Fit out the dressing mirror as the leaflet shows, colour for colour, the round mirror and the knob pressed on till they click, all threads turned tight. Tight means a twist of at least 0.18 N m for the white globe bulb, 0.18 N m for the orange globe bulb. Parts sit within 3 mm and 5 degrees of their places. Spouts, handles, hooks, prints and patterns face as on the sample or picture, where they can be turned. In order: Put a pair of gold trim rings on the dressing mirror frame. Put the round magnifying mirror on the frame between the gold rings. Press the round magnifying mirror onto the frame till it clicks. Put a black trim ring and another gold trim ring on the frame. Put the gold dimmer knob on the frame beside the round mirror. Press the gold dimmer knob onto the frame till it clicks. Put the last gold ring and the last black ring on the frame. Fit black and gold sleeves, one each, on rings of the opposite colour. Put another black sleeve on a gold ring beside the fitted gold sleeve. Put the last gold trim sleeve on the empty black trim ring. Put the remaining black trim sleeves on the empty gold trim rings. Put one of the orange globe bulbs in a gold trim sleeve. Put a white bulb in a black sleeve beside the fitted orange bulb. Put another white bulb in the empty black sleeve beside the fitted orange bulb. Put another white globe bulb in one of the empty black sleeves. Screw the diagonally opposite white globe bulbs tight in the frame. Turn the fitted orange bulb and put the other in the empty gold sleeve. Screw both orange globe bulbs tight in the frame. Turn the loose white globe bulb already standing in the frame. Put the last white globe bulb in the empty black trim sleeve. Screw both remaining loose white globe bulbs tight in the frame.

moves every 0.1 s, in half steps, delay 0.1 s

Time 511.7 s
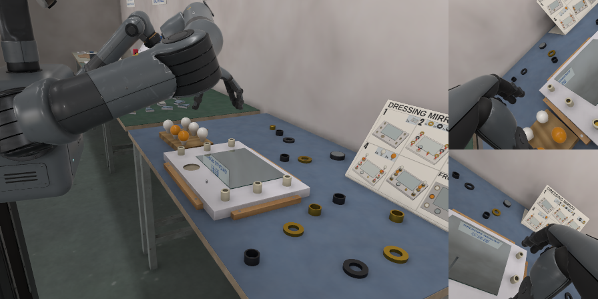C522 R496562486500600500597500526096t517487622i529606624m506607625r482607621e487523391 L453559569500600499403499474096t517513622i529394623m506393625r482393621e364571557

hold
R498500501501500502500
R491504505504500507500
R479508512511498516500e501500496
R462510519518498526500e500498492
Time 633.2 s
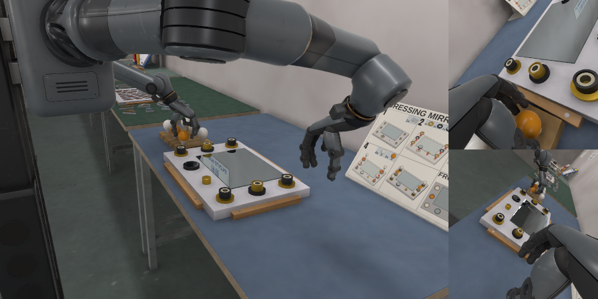C522 R553578416500600500458500591051t516513624i527581625m506580625r487540567e496505351 L463614573493600500400493504047t517486624i526421625m506423625r487460566e361529563

Lt500496500i500505500m500505500
Lt500496500i499506500m500505500
Lt501500500i499506500m500505500
Li500501500m500501500
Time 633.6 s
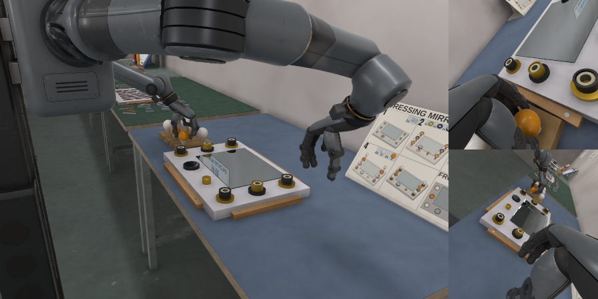C522 R553578416500600500458500591051t516513624i527581625m506580625r487540567e496505351 L463614573493600500400493504040t517484624i526427625m506428625r487460566e361529563

L498498501t501491499i500503499m500503499r500500499
L498496501t501482497i500506499m500505498r500500497
L500484500t501478496i499509498m500509497
L501470498t501480496r500500497
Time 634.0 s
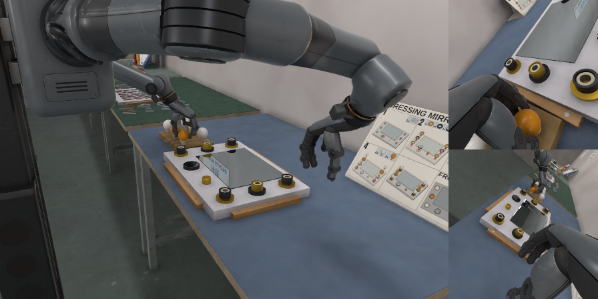C522 R553578416499600500458500591051t516513624i527581625m506580625r487540567e496505351 L463613573493600500400493504037t517481623i526427625m506428625r487460564e361527563

L507456490t501480496i499512498m500511497r500500497
L516446475r500500497
L533456449r500500497
L548474428
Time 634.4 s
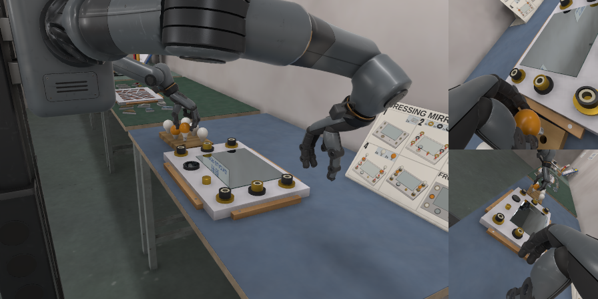C522 R553578416500600500458500591051t516513624i527581625m506580625r487540567e496505351 L467603568493600501400493504036t516481624i526428625m506429625r487460560e361524564

L556484418500498500500r500499497
L555488416
L555488416
L555488416498498499500r500499499
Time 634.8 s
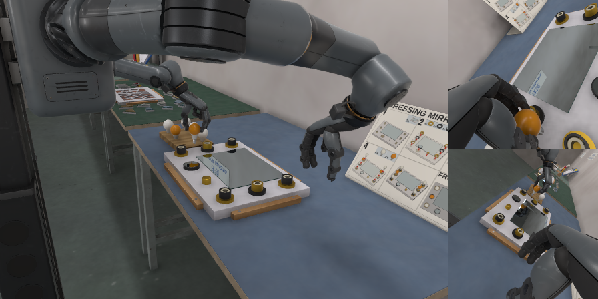C522 R553578416500600500458500591051t516513624i527581625m506580625r487540567e496505351 L479600549493600501400493503036t516481624i526428625m506429625r487459557e369539563

L555490416
L555490416
L555490416
L555490416499498498500
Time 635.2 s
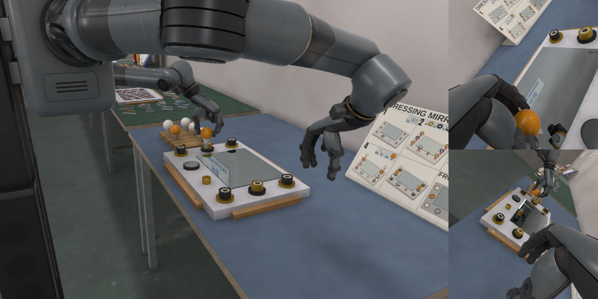C522 R553578416500600500458500591051t516513624i527581625m506580625r487540567e496505351 L491598531493600500400493502036t516481624i526428625m506429625r487458557e384552560

L555490416
L554492418
L555490416500500500500
L555490416500498500500
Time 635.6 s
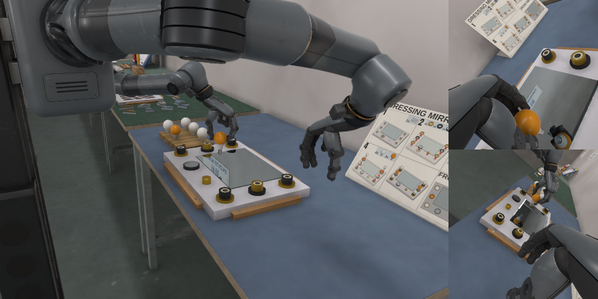C522 R553578416500600500458500591051t516513624i527581625m506580625r487540567e496505351 L503596512493600500400493501036t516481624i526428625m506429625r487458557e402561553

L556490418e585518463
L553490416e585512461
L554492418e581508454
L554492418499498498500e577504449
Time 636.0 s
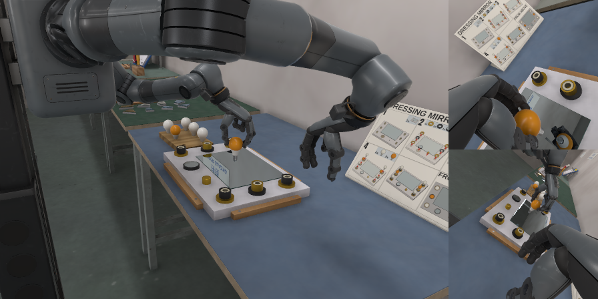C522 R553578416500600500458500591051t516513624i527581625m506580625r487540567e496505350 L515594493493600500400493500036t516481624i526428625m506429625r487458557e421564544

L552492419
R500500500 L548496426
L537504441
L524508462
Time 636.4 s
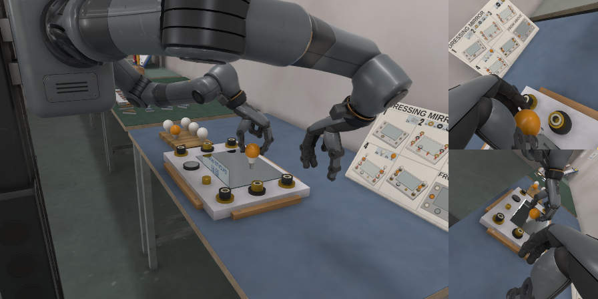C522 R554578416499600500458500591051t516513624i527581625m506580625r487540567e496505351 L525594477493600500400493499036t516481624i526428625m506429625r487458557e434564533

L512506482
L503502495
hold
hold
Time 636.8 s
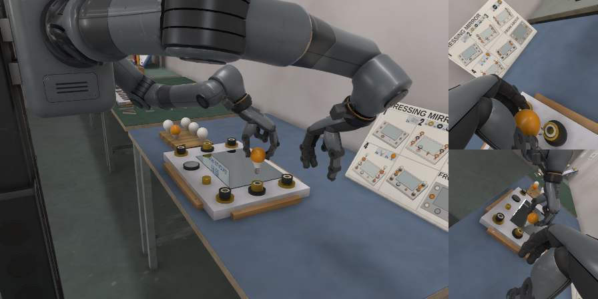C522 R553578416500600500458500591051t516513624i527581625m506580625r487540567e496505351 L527595475494600500400494499036t516481624i526428625m506429625r487458557e436564530

L501508496498498501500
L501516489498498499500
L501520487
L499518490
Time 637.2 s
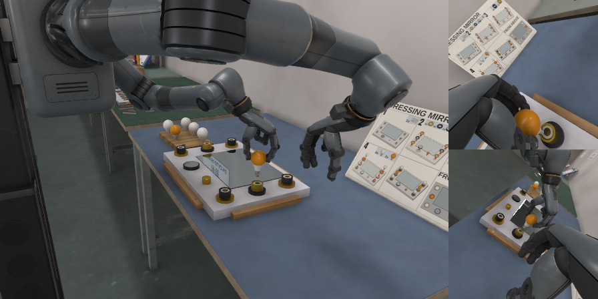C522 R554578416499600500458500591051t516513624i527581625m506580625r487540567e496505351 L527598473494600499400494498036t516481624i526428625m506429625r487458557e435565529

L499516496499500498500
L500514500
L500514500
L500516500
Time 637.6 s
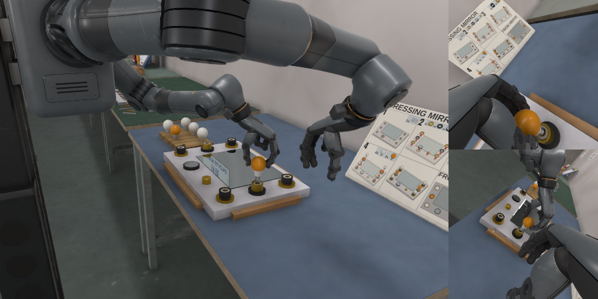C522 R553578416499600500458500591051t516513624i527581625m506580625r487540567e496505351 L527601472495600499400495498036t516481624i526428625m506429625r487458557e435566529

L500516500
L500514500500504500500
L498510501500524500500
L498504499500546500500
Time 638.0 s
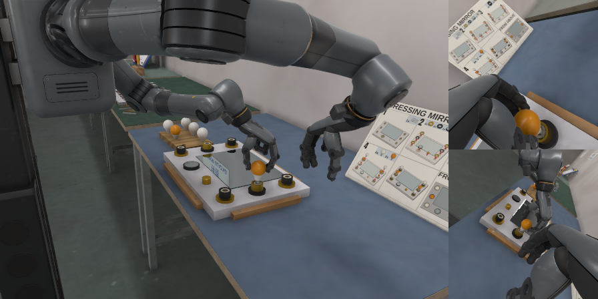C522 R553578416500600500458500591051t516513624i527581625m506580625r487540567e496505351 L527604472495600499400495506036t516481624i526428625m506429625r487458557e434566530

L498504499500572500500
L498506499500588500500
L498504499500578500500
L498504501500558500500
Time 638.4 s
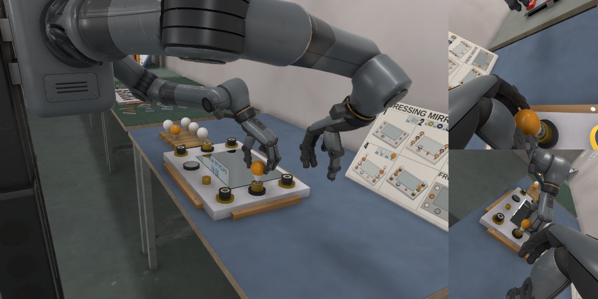C522 R553578416500600500458500591051t516513624i527581625m506580625r487540567e496505351 L528604472496600502419495558036t516481624i526428625m506429625r487458557e438557539

L498504501500534500500
hold
hold
hold
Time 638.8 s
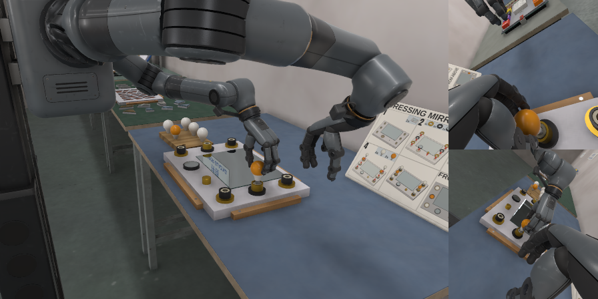C522 R553578416500600500458500591051t516513624i527581625m506580625r487540567e496505351 L528604472496600503428495570036t516481624i526428625m506429625r487458557e439555540

L498504501501500502500t501490499i500506499m500505499
L498502501t500501500i500501500m500501500
Li500499500m500499500
Lt500501500i500498500m500498500
Lt500501500i500498500m500498500
L498500501t500502500i500497500m500497500
L500498500t500507500i501491500m500490500r500501504
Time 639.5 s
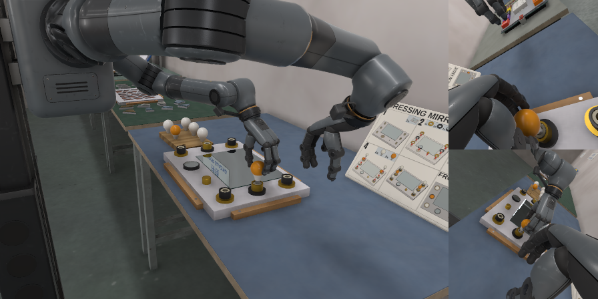C522 R553578416499600500458500591051t516513624i527581625m506580625r487540567e496505351 L527604472495600503428495570042t516484624i526425625m506426625r487458557e439555540

L500492500t501512500i501487500m500483499r500502506
L500476500i501489499m500488499r500502506
L499460504t501505499i501495499m500495499r500501505
L490448524t500501500r500500504
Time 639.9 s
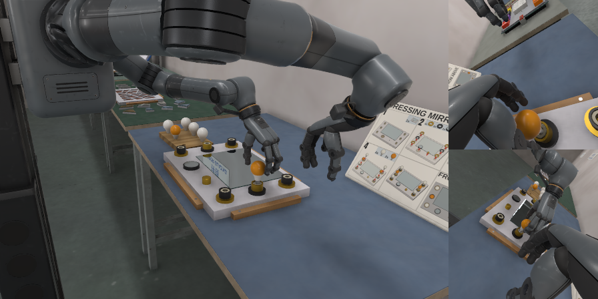C522 R554578416499600500458500591051t516513624i527581625m506580625r487540567e496505351 L527600472495600503428495570067t517495624i527412625m506411624r487460563e440553541

L480446547
L470464571
L465486587
L460500594
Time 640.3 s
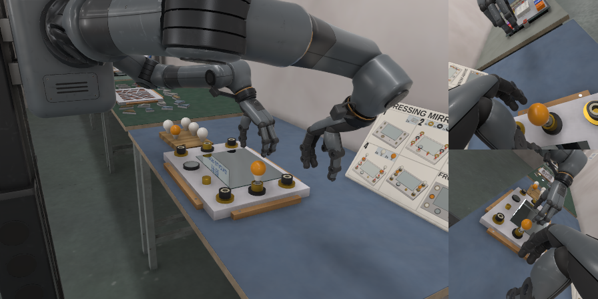C522 R554578416499600500458500591051t516513624i527581625m506580625r487540567e496505351 L522591484496600503428495570067t517495624i527412624m506411624r487460566e432550551

L460506593502500501500
L462508592e438476547
L463508590
L462508594
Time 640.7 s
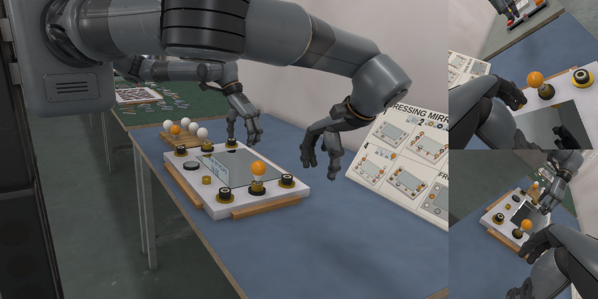C522 R553578416499600500458500591051t516513624i527581625m506580625r487540567e496505351 L514592505496600504428494570067t517495624i527412624m506411624r487460566e418546561

L460508594
L460508594
L462508592
L462508594502500501500
